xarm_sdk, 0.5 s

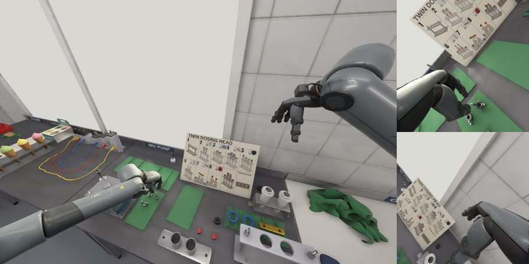R 531 -276 482, 0 0 -100, 100 0 0, 96, tips 17 -13 122, 29 106 123, 6 107 125, -18 107 121. L 559 253 66, -4 10 -99, -86 50 9, 6, tips 17 -30 124, 25 -62 125, 6 -44 75, -13 -40 67. Base. Camera 139 3 715, 83 3 -55, 4 -100 0
right.set_servo_cartesian([530.5, -275.8, 482.0, -180.0, 0.0, 90.0])
right.set_gripper_position(850)
right.move_thumb(16.8, -12.7, 121.9)
right.move_index(29.1, 106.0, 123.5)
right.move_middle(5.6, 107.0, 124.6)
right.move_ring(-18.0, 106.8, 121.1)
left.set_servo_cartesian([559.1, 253.1, 65.6, 174.9, 3.6, -120.5])
left.set_gripper_position(55)
left.move_thumb(17.0, -30.3, 123.6)
left.move_index(24.9, -62.1, 125.1)
left.move_middle(5.6, -43.9, 74.7)
left.move_ring(-13.1, -40.4, 66.5)
base.move(0.0, 0.0, 0.0)

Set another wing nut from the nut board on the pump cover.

right.set_servo_cartesian([530.5, -275.7, 482.0, -180.0, 0.0, 90.0])
left.set_servo_cartesian([556.8, 251.8, 31.9, 174.9, 3.6, -120.5])
left.set_gripper_position(81)
left.move_thumb(17.0, -28.3, 123.6)
left.move_index(24.9, -64.1, 125.1)
left.move_middle(5.6, -43.9, 74.8)
left.move_ring(-13.2, -40.4, 66.6)
base.move(0.1, 0.0, 0.0)
